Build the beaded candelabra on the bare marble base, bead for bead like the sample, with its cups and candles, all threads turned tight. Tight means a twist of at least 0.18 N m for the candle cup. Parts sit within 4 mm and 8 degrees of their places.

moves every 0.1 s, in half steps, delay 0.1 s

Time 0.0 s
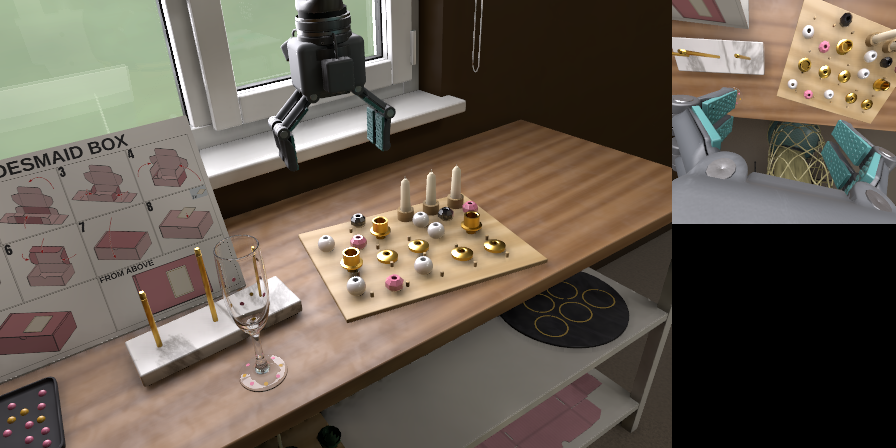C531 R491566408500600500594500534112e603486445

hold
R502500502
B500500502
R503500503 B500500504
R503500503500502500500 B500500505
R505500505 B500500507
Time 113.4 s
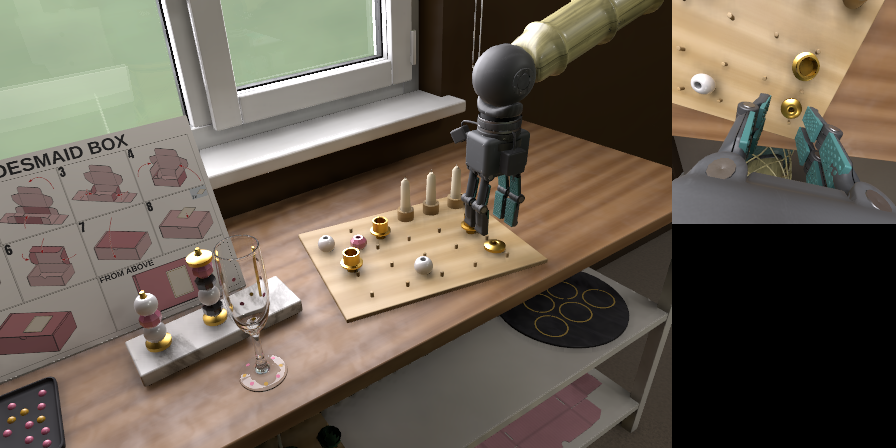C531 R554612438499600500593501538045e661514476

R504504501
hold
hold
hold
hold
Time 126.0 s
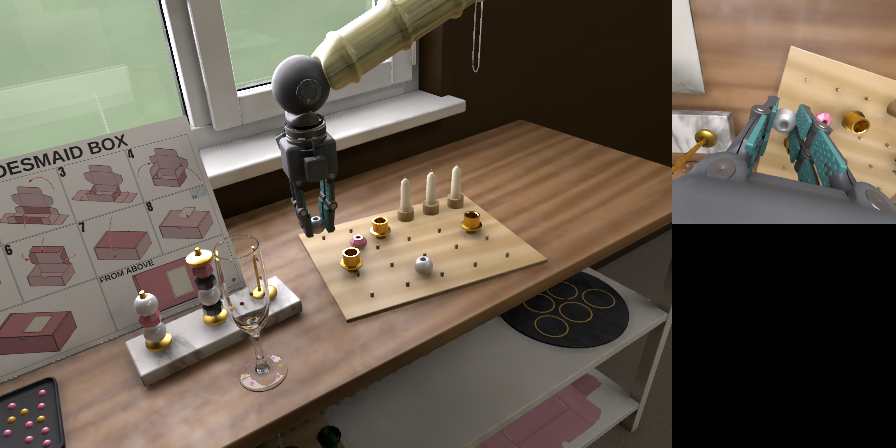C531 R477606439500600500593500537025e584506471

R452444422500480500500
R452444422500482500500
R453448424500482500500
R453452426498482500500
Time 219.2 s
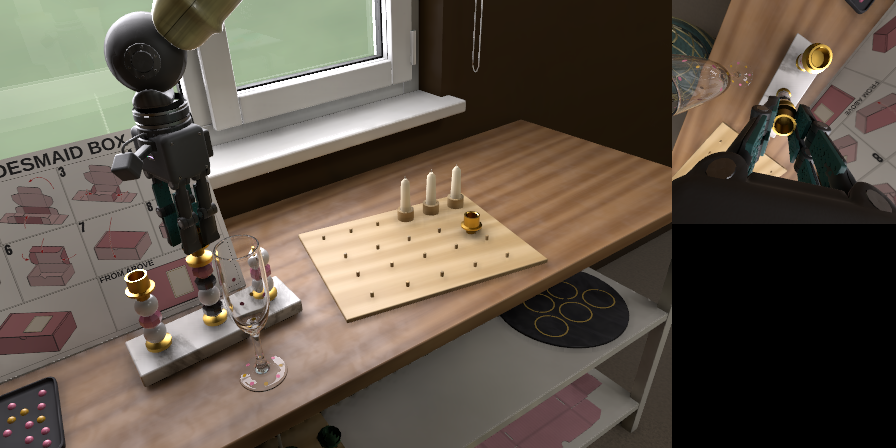C531 R442586398500600499425500566024e539460414

hold
hold
hold
R500500498500494500500
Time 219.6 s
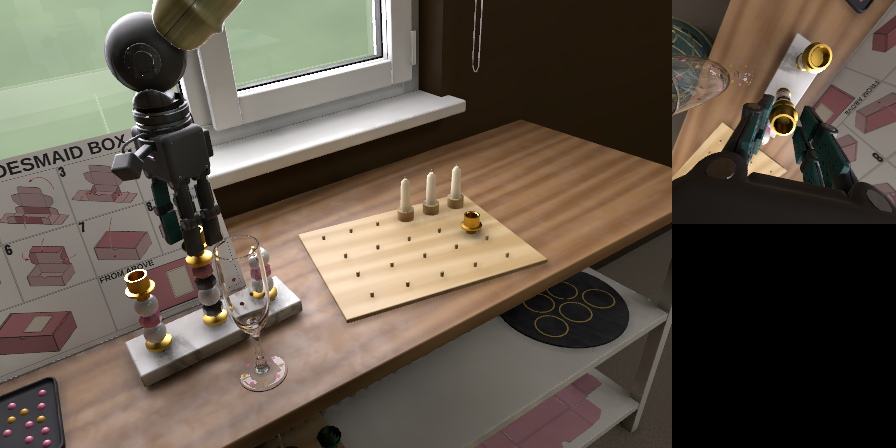C531 R442586398500600499425500566037e539460414

R500498498502458500500
R500496500502418500500
R500498502500398500500
R500500502500396500500
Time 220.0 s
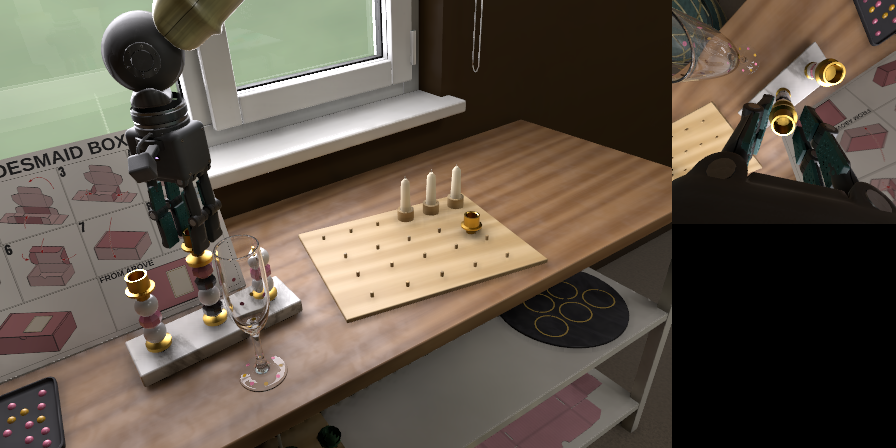C531 R442585398500600500405500530037e540463418

R502502500500396500500
R500500498500394500500e508536539
R500500498500396500500
R502500498500396500500
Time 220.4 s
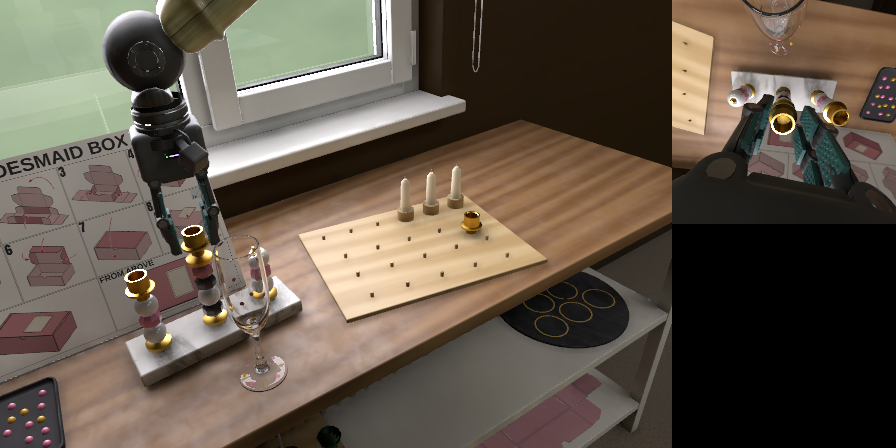C531 R442585398500600500417500444037e543474431

R500500498500396500500
R500500500500396500500
R500502500500394500500
R500502500500394500500
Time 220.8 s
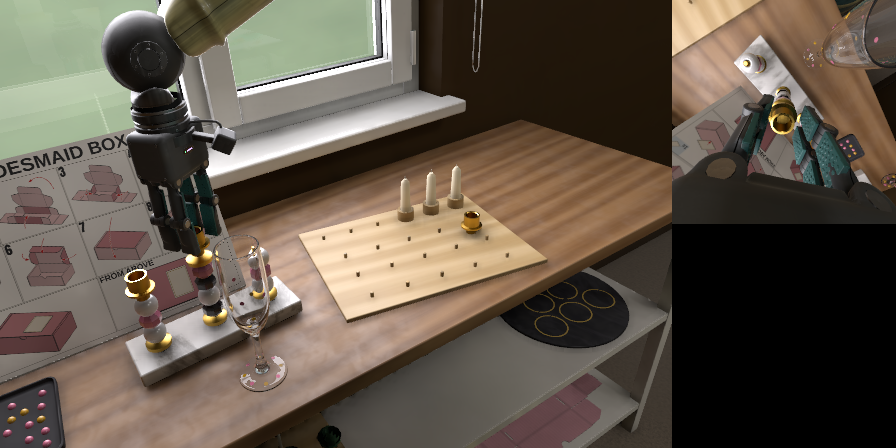C531 R442585398500600500482500402037e545483439

R502502500500396500500
R502500498500396500500
R500498498500396500500
R500500498500394498500
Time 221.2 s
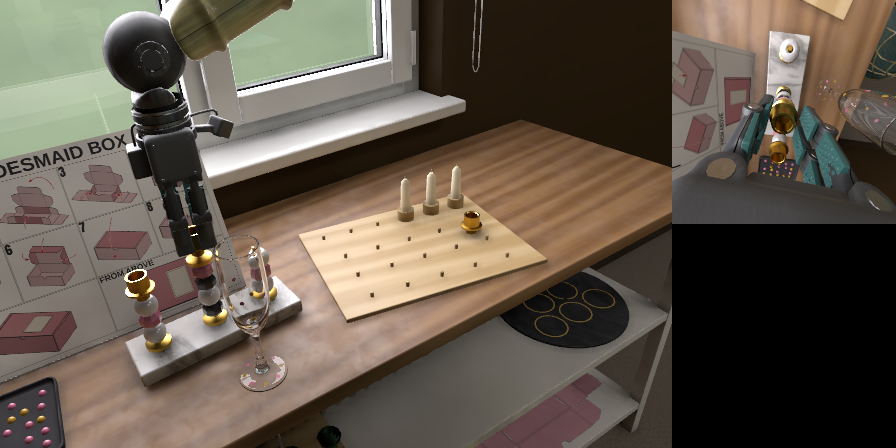C531 R442585398500600500557500418037e546490444

R500502500500394500500
R500502500500396500500
R500498500500396500500
R500500498500396500500
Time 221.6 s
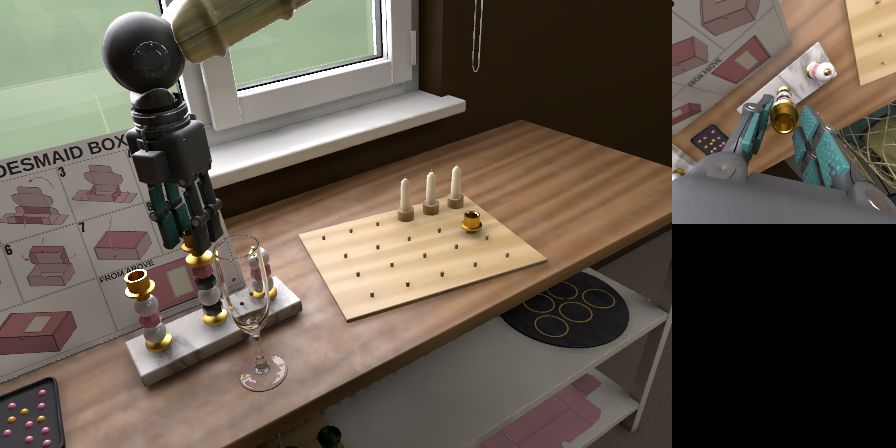C531 R442585398500600500597500475037e547496446

R500500498500396500500
R500500498500394500500
R500500500500394500500
R500500500500396500500
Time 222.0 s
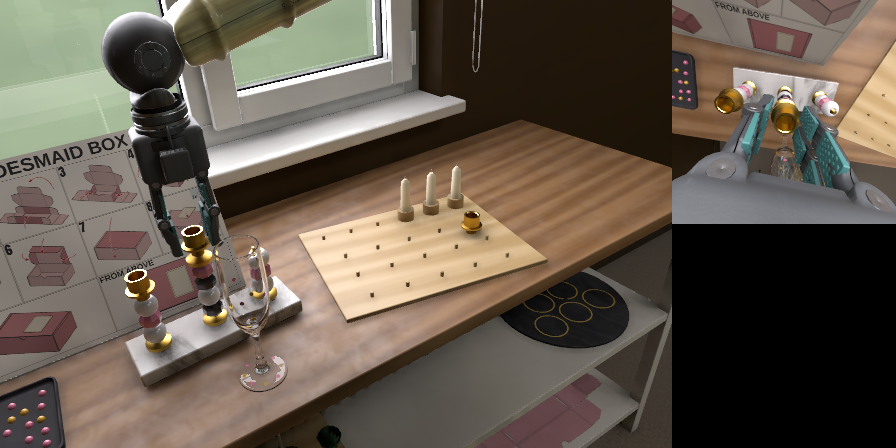C531 R442585398500600500580500560037e547503449

R500502500500398500500
R502500498500400500500
R502500500500400500500
R500500498500402500500
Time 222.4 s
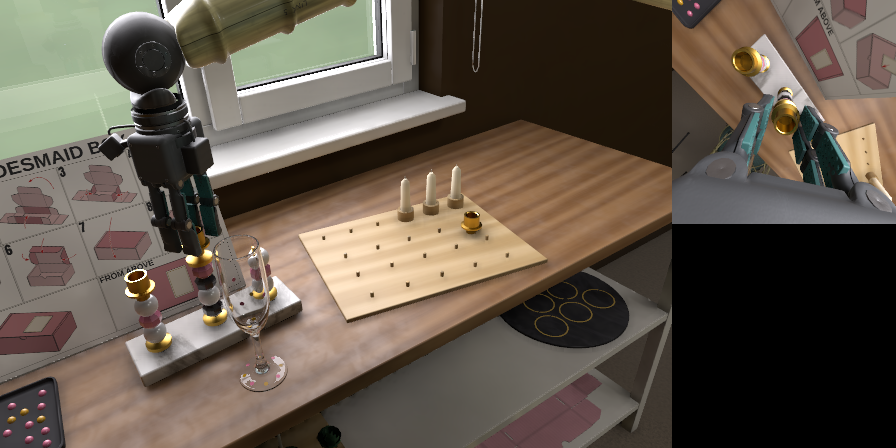C531 R442585398500600500525500597037e548506450

R500500498500430500500
R500500500500470500500
hold
R500498498500500500474
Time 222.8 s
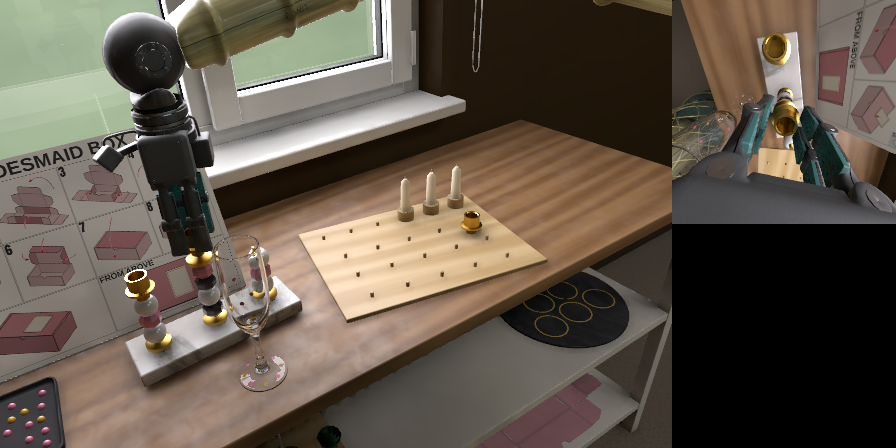C531 R442585398500600500484500599037e548509451

hold
hold
R500500498
R499500496500502500500
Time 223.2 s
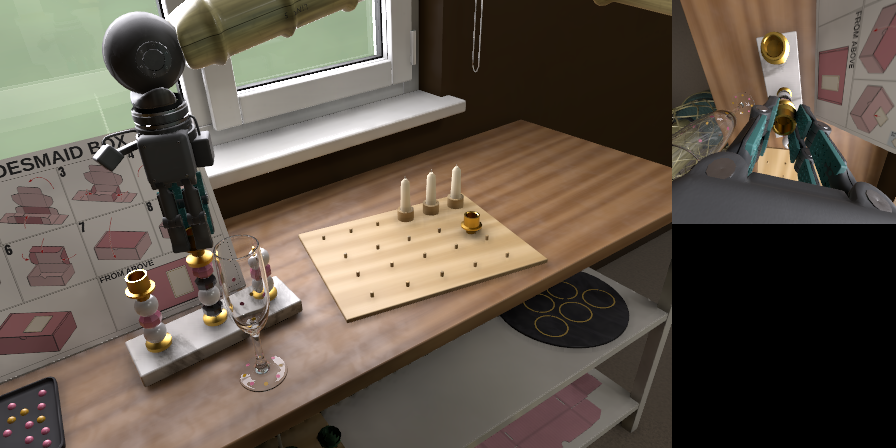C531 R442585398500600500484500599024e548509451

R499500496500532500500
R499500496500572500500
R499500496500594500500
R499500496500600500500
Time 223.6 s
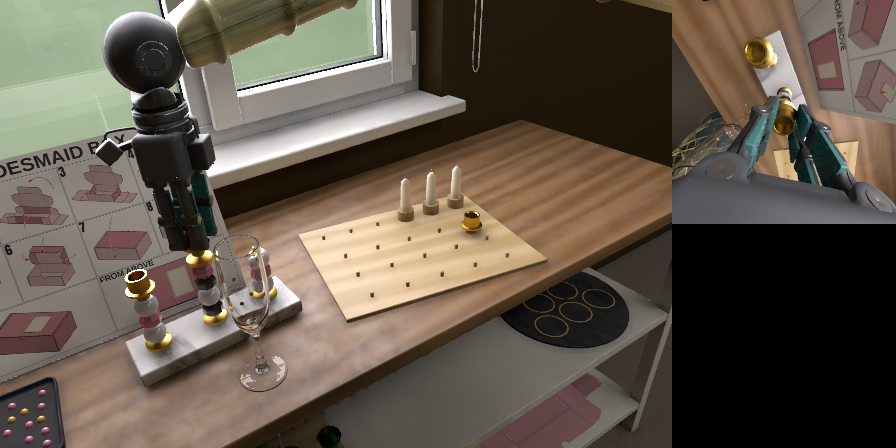C531 R442585398500600500528500596024e548507450

R499500496500602500500
R499500496502604500500
R499500496502606498500
R499500496500608498500
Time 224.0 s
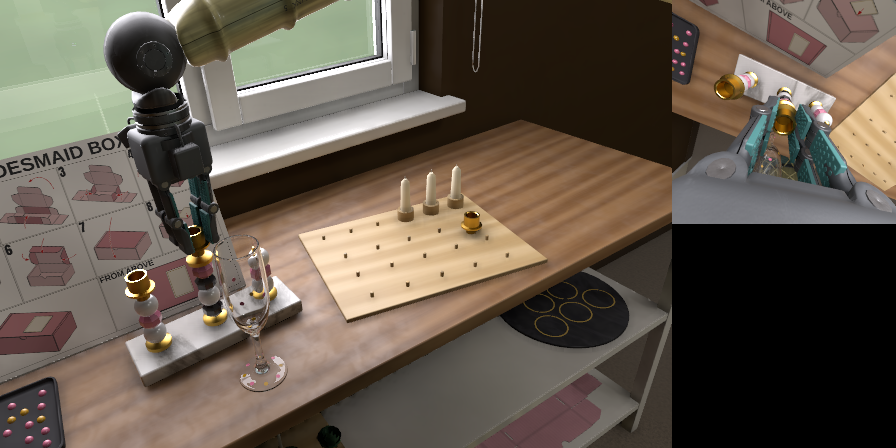C531 R442586398500600500587500549024e547502449

R499500496500608500500
R499500496500606498500
R499500496500606498500
R499500496500606498500
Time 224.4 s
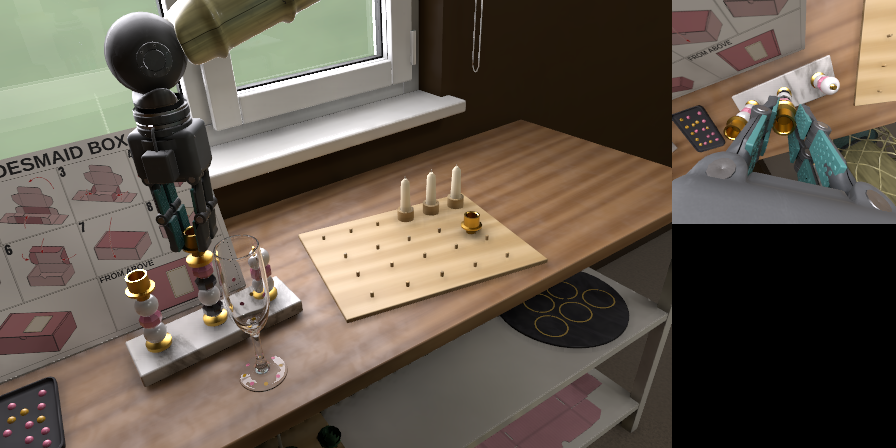C531 R442586398499600500598501482024e547498447

R497500497500606498500
R497498497500608498500
R497498497500608500500
R497498497500608500500
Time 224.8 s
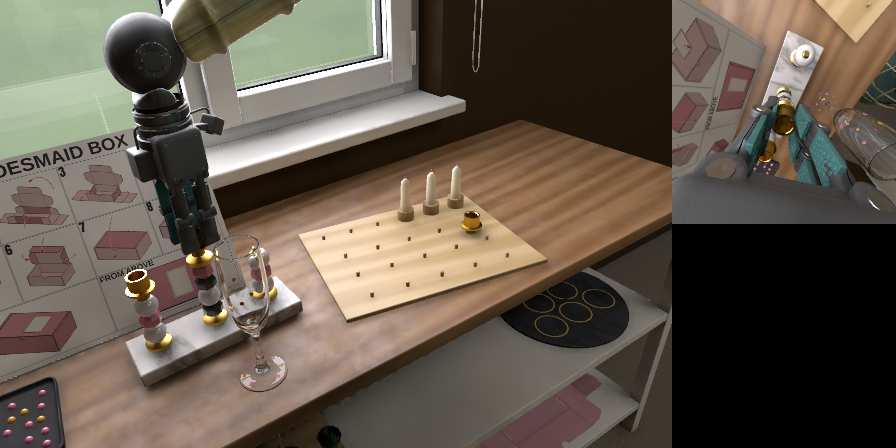C531 R442586398500600500547500411024e546490443

R497498497500606500500e493462475
R497498497500606500500
R498498498500606500500
R498498498500606500500
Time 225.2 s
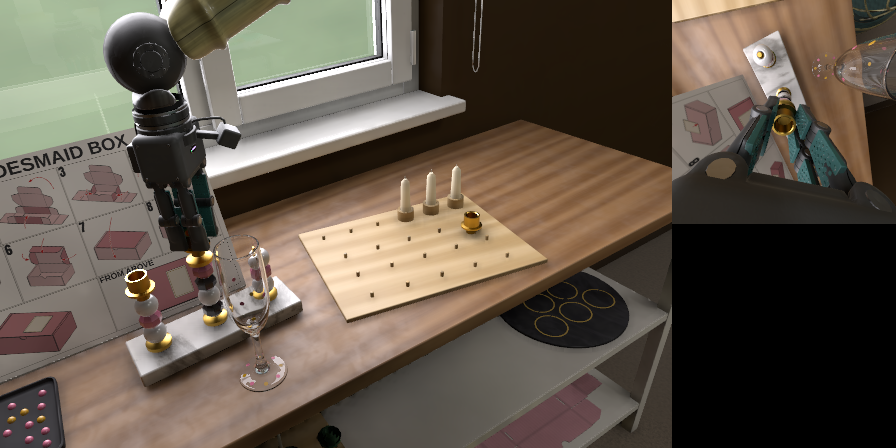C531 R442586398500600500470500405024e545482438

R498498498500606500500
R498498498500608500500e492456461
R498498498500608500500
R498498498502606500500
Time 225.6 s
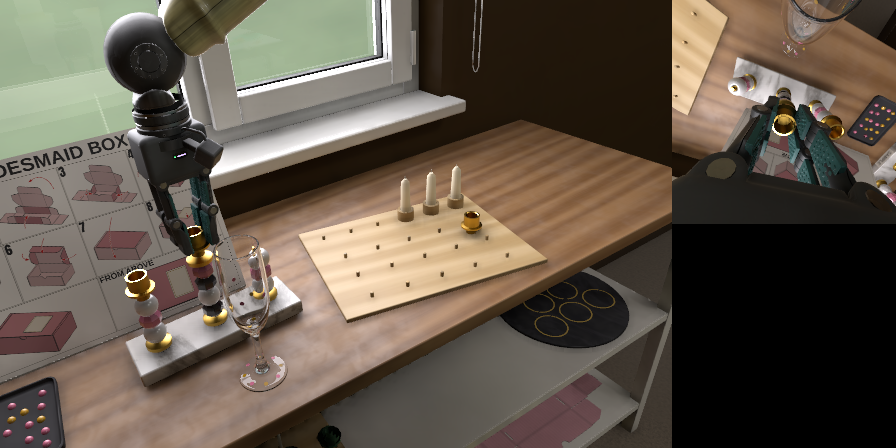C531 R442586398500600500416500446024e544476433

R498498498502606500500
R498496500502606500500
R498496500502606500500
R498496500502606500500
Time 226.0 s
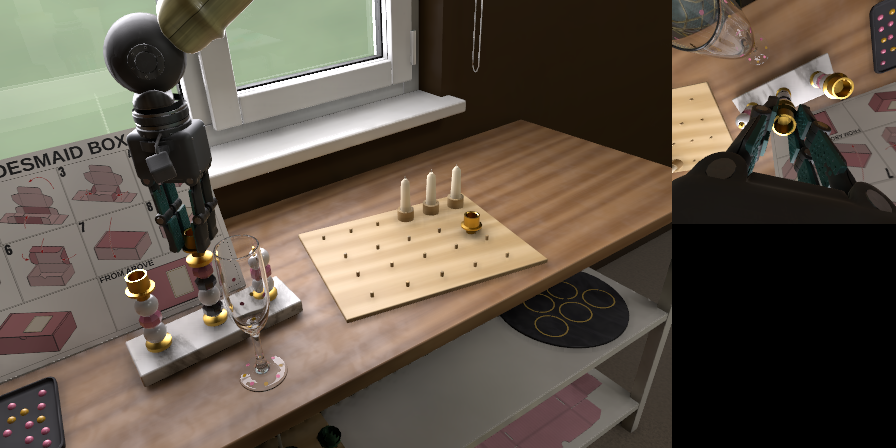C531 R442586398500600499403500523024e542467424

R498496500502582500500
R498496500502540500500
hold
hold
